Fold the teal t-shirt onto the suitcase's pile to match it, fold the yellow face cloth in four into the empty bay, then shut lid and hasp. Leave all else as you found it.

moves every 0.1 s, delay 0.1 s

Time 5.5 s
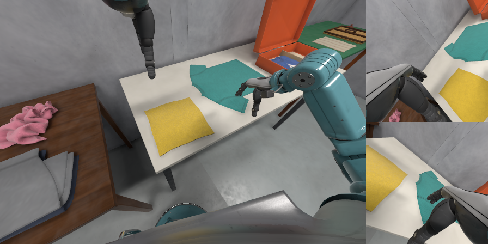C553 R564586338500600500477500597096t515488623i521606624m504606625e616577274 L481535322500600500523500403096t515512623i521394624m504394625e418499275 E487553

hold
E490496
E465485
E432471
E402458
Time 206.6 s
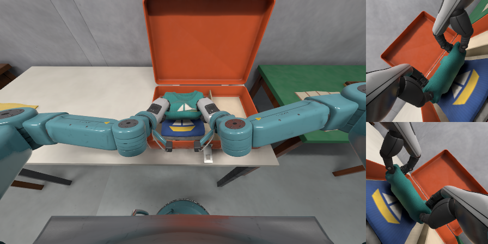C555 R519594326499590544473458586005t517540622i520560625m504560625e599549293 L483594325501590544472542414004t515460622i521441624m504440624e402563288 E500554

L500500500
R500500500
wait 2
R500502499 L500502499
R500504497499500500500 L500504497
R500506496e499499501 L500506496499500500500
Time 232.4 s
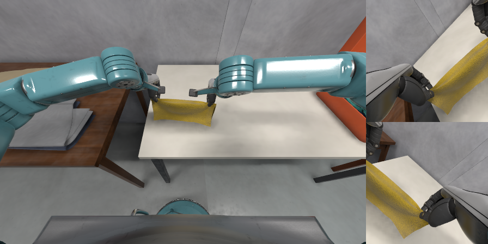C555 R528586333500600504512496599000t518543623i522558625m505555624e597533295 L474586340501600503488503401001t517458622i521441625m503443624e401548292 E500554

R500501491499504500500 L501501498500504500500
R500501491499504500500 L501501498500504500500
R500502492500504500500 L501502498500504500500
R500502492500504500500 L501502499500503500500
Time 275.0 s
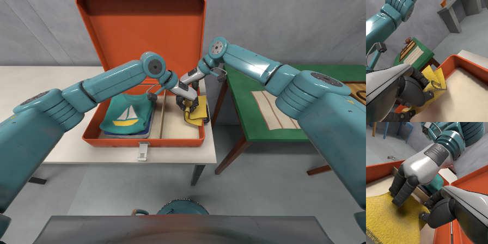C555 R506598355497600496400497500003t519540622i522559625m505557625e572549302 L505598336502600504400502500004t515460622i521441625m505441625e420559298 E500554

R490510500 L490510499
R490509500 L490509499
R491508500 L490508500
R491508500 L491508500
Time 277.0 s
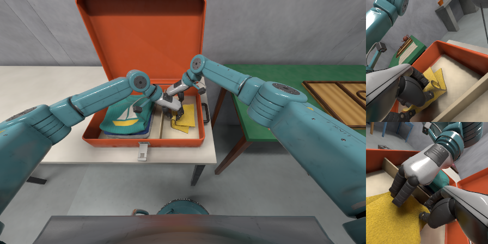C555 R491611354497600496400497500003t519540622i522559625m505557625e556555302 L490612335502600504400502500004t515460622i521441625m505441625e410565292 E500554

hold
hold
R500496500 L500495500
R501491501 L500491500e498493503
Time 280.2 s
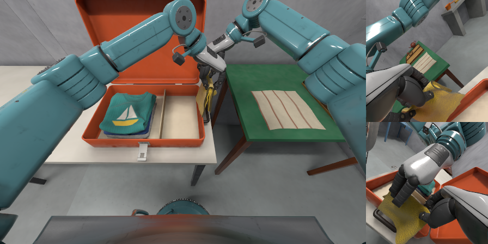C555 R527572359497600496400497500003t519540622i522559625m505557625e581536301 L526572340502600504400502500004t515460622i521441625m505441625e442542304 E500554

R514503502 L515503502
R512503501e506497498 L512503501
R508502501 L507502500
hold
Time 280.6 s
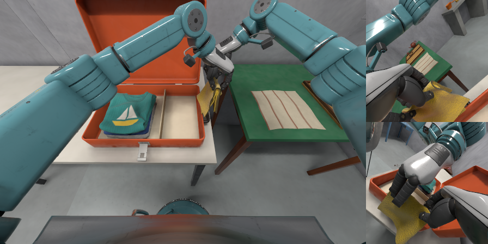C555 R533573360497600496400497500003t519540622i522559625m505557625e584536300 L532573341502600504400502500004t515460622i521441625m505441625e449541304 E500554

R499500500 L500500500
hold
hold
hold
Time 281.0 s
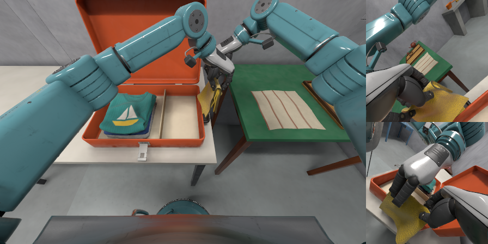C555 R533573360497600496400497500003t519540622i522559625m505557625e585536300 L532574341502600504400502500004t515460622i521441625m505441625e450542304 E500554

hold
hold
hold
hold
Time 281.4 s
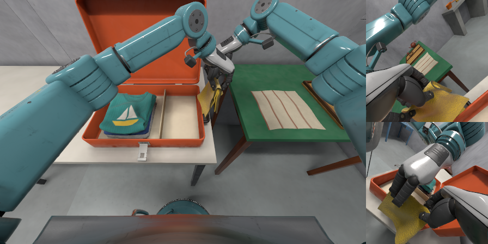C555 R533573360497600496400497500003t519540622i522559625m505557625e585536300 L532574341502600504400502500004t515460622i521441625m505441625e450542304 E500554

hold
hold
hold
hold
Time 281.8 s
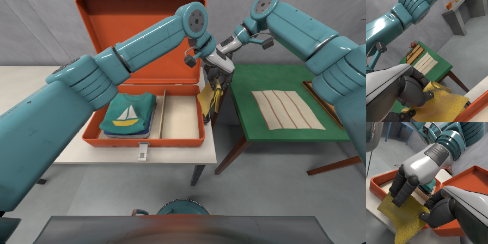C555 R533573360497600496400497500003t519540622i522559625m505557625e585536300 L532574341502600504400502500004t515460622i521441625m505441625e450542304 E500554

hold
hold
R505499500 L505499500e503494500
R510499500 L510499500e508490499
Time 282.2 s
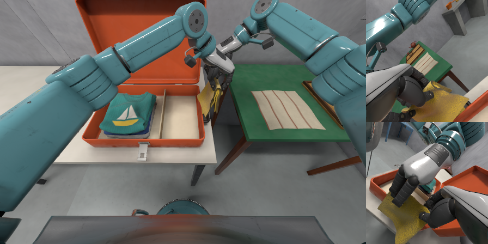C555 R534573360497600496400497500003t519540622i522559625m505557625e585536300 L533574341502600504400502500004t515460622i521441625m505441625e450542304 E500554

R514498500 L514498500e511489498
R516499500 L516498500e515487498
R516499501 L516499500e516487498
R515499501 L515499500e515490497
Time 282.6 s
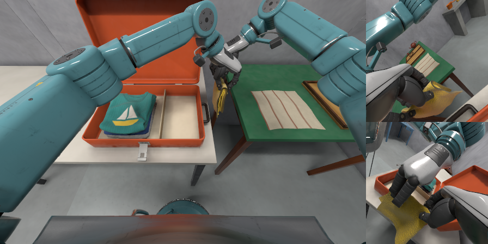C555 R540573360497600496400497500003t519540622i522559625m505557625e587536300 L539573341502600504400502500004t515460622i521441625m505441625e454537303 E500554

R511499500 L511499500e512493497
R508500500 L508500500e508495498
R504504500 L504503500e503497499
R501507500 L501506500e500499500
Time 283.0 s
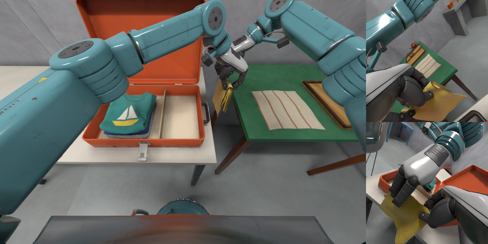C555 R544573360497600496400497500003t519540622i522559625m505557625e589535299 L543573341502600504400502500004t515460622i521441625m505441625e460533302 E500554

R499510500 L500510500e497501500
R500513500 L500513500e498503501
R500514500 L500513500
R500511500 L500510500
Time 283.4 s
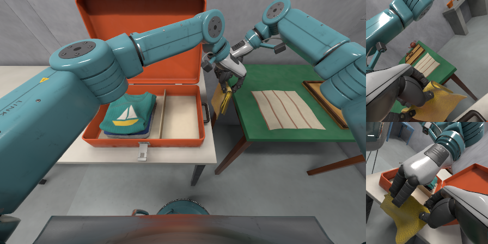C555 R544577360497600496400497500003t519540622i522559625m505557625e590537298 L543577341502600504400502500004t515460622i521441625m505441625e459534302 E500554

R500506500 L499506500
hold
L500500500
hold
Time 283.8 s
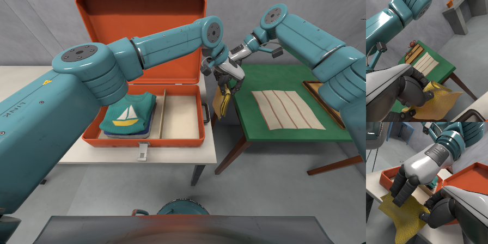C555 R544580360497600496400497500003t519540622i522559625m505557625e590539298 L543580341502600504400502500004t515460622i521441625m505441625e459535302 E500554

hold
hold
hold
hold
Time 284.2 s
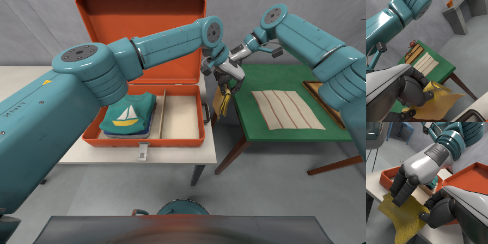C555 R544580360497600496400497500003t519540622i522559625m505557625e590539298 L543580341502600504400502500004t515460622i521441625m505441625e459535302 E500554

hold
hold
hold
hold
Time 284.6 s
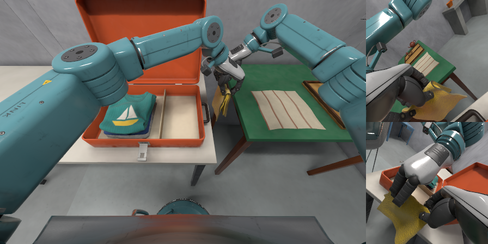C555 R544580360497600496400497500003t519540622i522559625m505557625e590539298 L543580341502600504400502500004t515460622i521441625m505441625e459535302 E500554

hold
hold
hold
hold
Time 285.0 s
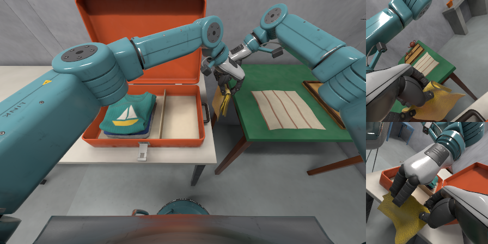C555 R544580360497600496400497500003t519540622i522559625m505557625e590539298 L543580341502600504400502500004t515460622i521441625m505441625e459535302 E500554

hold
hold
hold
hold
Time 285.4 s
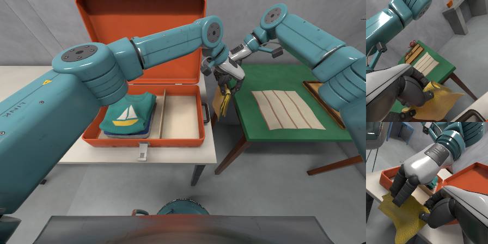C555 R544580360497600496400497500003t519540622i522559625m505557625e590539298 L543580341502600504400502500004t515460622i521441625m505441625e459535302 E500554

hold
hold
R499502500 L500502500
R499504500 L499504500
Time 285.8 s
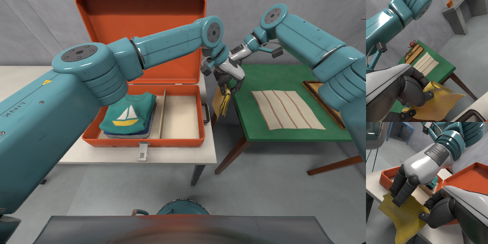C555 R544580360497600496400497500003t519540622i522559625m505557625e590539298 L543580341502600504400502500004t515460622i521441625m505441625e459535302 E500554

R498505500 L498506500
R498506500 L498506500
R498506500 L498506500
R497506501 L497506500
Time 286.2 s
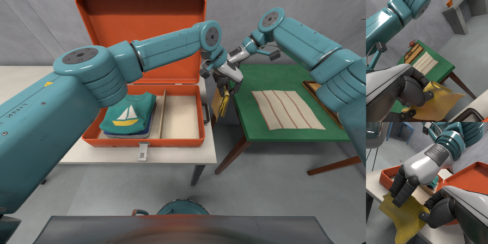C555 R543582360497600496400497500003t519540622i522559625m505557625e590540298 L542582341502600504400502500004t515460622i521441625m505441625e458536302 E500554

R496506501 L496506500
R495507500 L496507500
R495507500 L495507499
R495507500 L495506499
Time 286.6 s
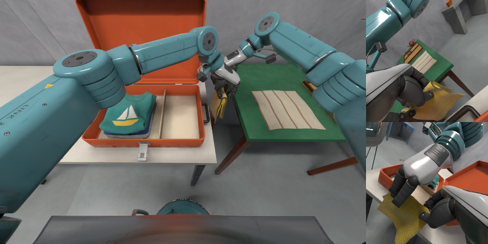C555 R542585360497600496400497500003t519540622i522559625m505557625e589542299 L541585341502600504400502500004t515460622i521441625m505441625e457538303 E500554

R494506500 L493506500
R492505500 L493505500
R491505500 L491505500
R489505499 L489505499
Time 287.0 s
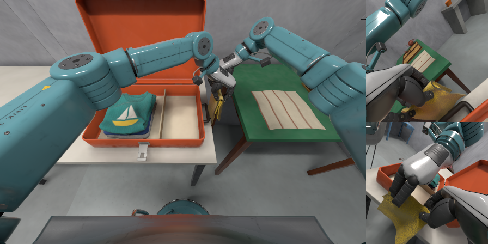C555 R538587360497600496400497500003t519540622i522559625m505557625e587543299 L537588341502600504400502500004t515460622i521441625m505441625e452540304 E500554

R487505499 L487504499
R486504500 L486504500
R485504500 L485504500
R485505499 L485505499e484499501
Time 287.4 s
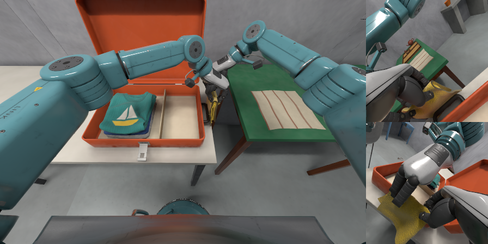C555 R533589360497600496400497500003t519540622i522559625m505557625e585544300 L532589341502600504400502500004t515460622i521441625m505441625e448541304 E500554

R485505499 L485505499
R485505499 L485505499
R485505499 L485505499
R485505499 L485505499
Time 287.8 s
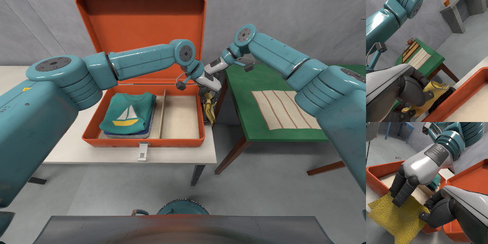C555 R526592359497600496400497500003t519540622i522559625m505557625e581546301 L525592340502600504400502500004t515460622i521441625m505441625e439542304 E500554

R486506499 L485505498
R485506499 L486505498
R485506498 L486506499
R486506499e492499502 L485506499
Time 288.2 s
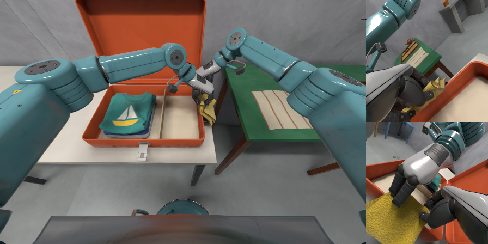C555 R520594359497600496400497500003t519540622i522559625m505557625e579547301 L520594340502600504400502500004t515460622i521441625m505441625e434543304 E500554

R486507499 L486507498
R487508498 L486508498
R487510498 L487510498
R487511498 L488510498500500499500
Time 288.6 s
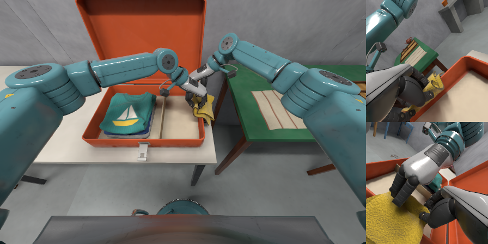C555 R515597358497600496400497500003t519540622i522559625m505557625e575547302 L513597339502600504400502500004t515460622i521441625m505441625e429545303 E500554

R488511499 L488511498
R489511499 L488511498500500498500
R489511498 L488511498500500498500
R489511498 L489511498500500498500e488505496
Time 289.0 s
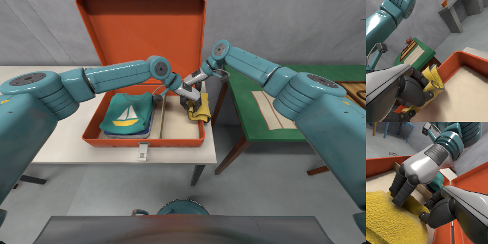C555 R510602357497600496400497500003t519540622i522559625m505557625e572550302 L508602338504600504400504500004t515460622i521441625m505441625e423548301 E500554

R489510499 L490510498500500498500t506464479e489504496
R490509499 L489509499500500498500
R491509498500500501500 L490508498500500498500
R491508498500500502500 L491508498500500498500
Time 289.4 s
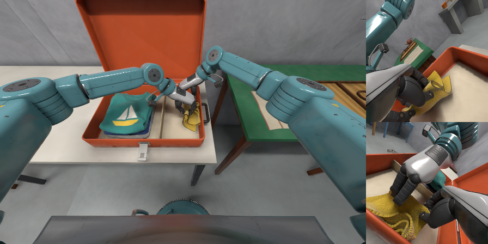C555 R505606357497600496400497500003t519540622i522559625m505557625e568553302 L503606338508600504400508500004t515460622i521441625m505441625e417551299 E500554

R492507498500500503500 L491507498500500497500
R493506498500500503500 L491507498500500497500m500515492
R493506498500500504500 L492506498500500497500
R493505498500500504500 L492505498500500497500
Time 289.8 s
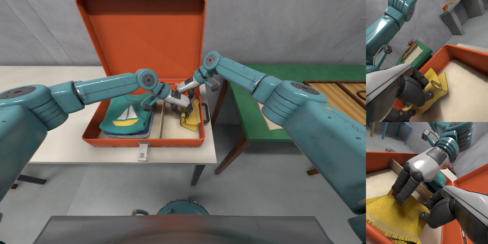C555 R502609356493600496400493500003t519541622i522560625m505557625e567555302 L500609337511599504401511501004t515459622i521441625m505441625e414554297 E500554

R493504498500500504500 L492504498
R493503498500500503500 L493503497500500498500
R494503498500500503500 L493502497
R494502498500500503500 L493502498500500498500
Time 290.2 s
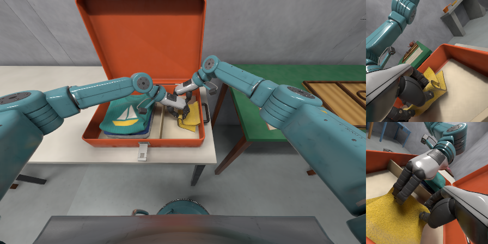C555 R498611355487599496401487500003t519541622i522560625m505557625e566558301 L497611336515599505401515501004t515459622i521441625m506441625e410556295 E500554

R494501498m500486493 L493501498
R494501498500500502500 L494501498500500498500
R494501498500500502500 L494501498
R495502498500500502500i497471485 L494502498
